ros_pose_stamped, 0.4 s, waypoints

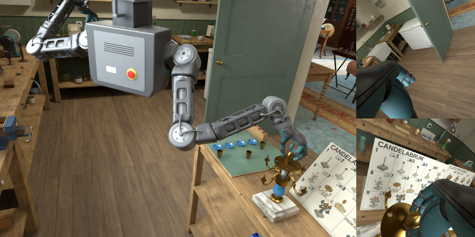R 20 -725 281, -1 1 -100, 10 -100 -2, 28, tips 15 26 124, 25 69 125, 7 69 125, -10 41 58. L 325 501 572, 0 0 -100, -100 0 0, 96, tips 15 12 123, 21 -106 124, 4 -106 125, -13 -107 122. Base. Camera -964 -666 861, 81 36 -46, 43 -90 6
right_pose: {position: {x: 0.0195, y: -0.7247, z: 0.2810}, orientation: {x: -0.999, y: -0.049, z: 0.004, w: 0.007}}
right_gripper: {position: 0.0281}
right_thumb: {thumb_x: 0.0151, thumb_y: 0.0259, thumb_z: 0.1241}
right_index: {index_x: 0.0247, index_y: 0.0686, index_z: 0.1255}
right_middle: {middle_x: 0.0065, middle_y: 0.0694, middle_z: 0.1255}
right_ring: {ring_x: -0.0098, ring_y: 0.0412, ring_z: 0.0583}
left_pose: {position: {x: 0.3247, y: 0.5011, z: 0.5717}, orientation: {x: -0.707, y: 0.707, z: 0.000, w: 0.000}}
left_gripper: {position: 0.0960}
left_thumb: {thumb_x: 0.0150, thumb_y: 0.0120, thumb_z: 0.1231}
left_index: {index_x: 0.0211, index_y: -0.1057, index_z: 0.1242}
left_middle: {middle_x: 0.0040, middle_y: -0.1062, middle_z: 0.1253}
left_ring: {ring_x: -0.0126, ring_y: -0.1069, ring_z: 0.1215}
base: {forward: 0.0000, left: 0.0000, turn_left: 0.000}

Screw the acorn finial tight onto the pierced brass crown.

right_pose: {position: {x: 0.0191, y: -0.7254, z: 0.2819}, orientation: {x: -0.891, y: -0.453, z: -0.001, w: -0.001}}
right_gripper: {position: 0.0298}
right_thumb: {thumb_x: 0.0150, thumb_y: 0.0242, thumb_z: 0.1241}
right_index: {index_x: 0.0237, index_y: 0.0694, index_z: 0.1255}
right_middle: {middle_x: 0.0066, middle_y: 0.0693, middle_z: 0.1255}
right_ring: {ring_x: -0.0098, ring_y: 0.0402, ring_z: 0.0643}
left_pose: {position: {x: 0.3248, y: 0.5011, z: 0.5719}, orientation: {x: -0.707, y: 0.707, z: 0.000, w: 0.000}}
base: {forward: 0.0000, left: 0.0001, turn_left: 0.000}
